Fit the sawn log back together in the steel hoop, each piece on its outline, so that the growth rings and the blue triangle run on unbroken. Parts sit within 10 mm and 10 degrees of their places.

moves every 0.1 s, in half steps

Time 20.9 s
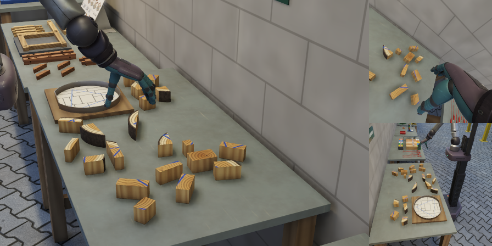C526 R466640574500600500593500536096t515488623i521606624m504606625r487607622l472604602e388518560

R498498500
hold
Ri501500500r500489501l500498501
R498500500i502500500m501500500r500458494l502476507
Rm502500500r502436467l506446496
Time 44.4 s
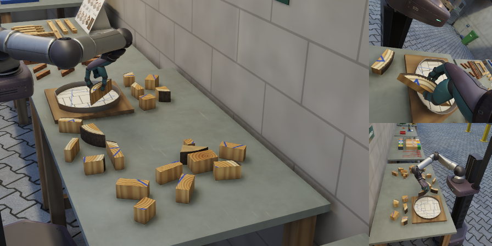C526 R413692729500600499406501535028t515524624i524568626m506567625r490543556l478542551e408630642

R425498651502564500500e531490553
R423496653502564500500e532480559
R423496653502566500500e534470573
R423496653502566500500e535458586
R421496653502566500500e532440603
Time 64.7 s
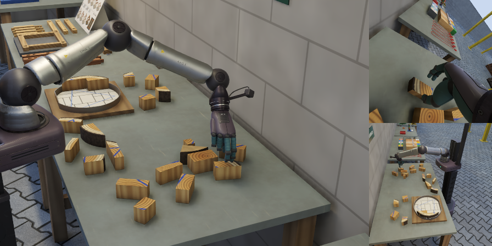C526 R537702613500600498516498401048t515515625i524579626m506578625r490540566l479539560e448617646

R500532500
R500542500t500507500i500495500m500495500
R500546498
R500542498i500494500
R498532498t500505500i500494500m500495500
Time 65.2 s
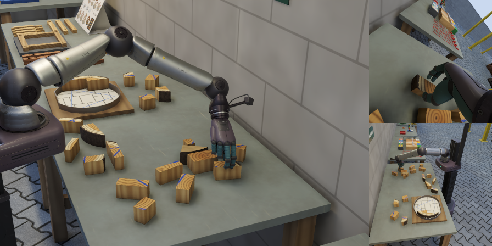C526 R537710613501600497516497401037t515521625i524574626m506574625r490540566l479539560e449622646

R498522500t500499500i500494500
Ri500497500m500495500
Rt500506499m500499500
Rt501518496i499494498m500496498r500500498l500500498
R498500498t502527493i498490497m500492497r500500497
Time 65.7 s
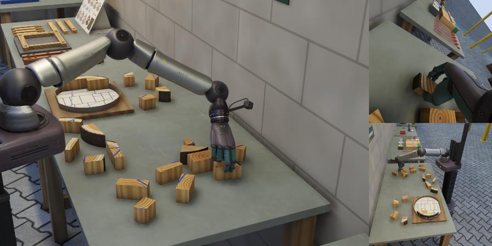C526 R537712613501600497516497401033t515522624i524570626m506571625r490540565l479539559e449623646

Rt502527492i498487496m500489496l501500497
Rm500488496r500500497l501500497
Ri499486496r500500497
Rt503525492l500500498
R498496498i498487497r500500497l500500498
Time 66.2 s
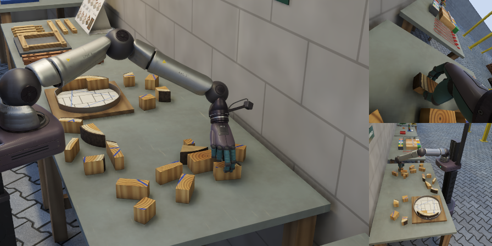C526 R537712613501600497516497401031t515524624i524570625m507571625r491540561l479539555e449623646

R498484500
R498464500502500500500r499501497l500501498
R500438498e490468501
R500416498
R498408498i499486496m499488496r500501498l500501498
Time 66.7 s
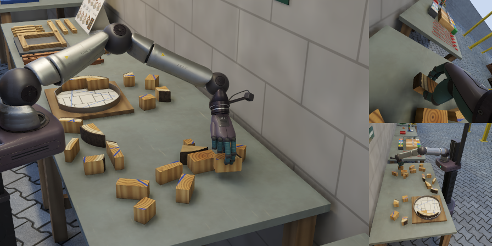C526 R537703613500600498516498401031t515524624i524570625m507571625r490541558l479541553e448619646

R498410498
R498430498
R498450500r500502499l500501499
hold
hold
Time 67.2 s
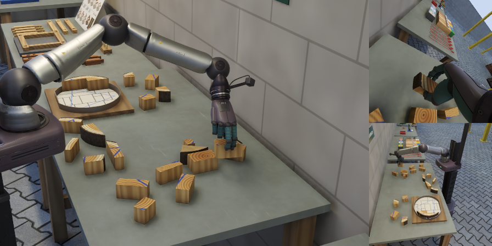C526 R537692613500600498516498401031t515524624i524570625m506571625r490543555l478542551e446612646

hold
hold
hold
B500502500
B500508498
B501517496
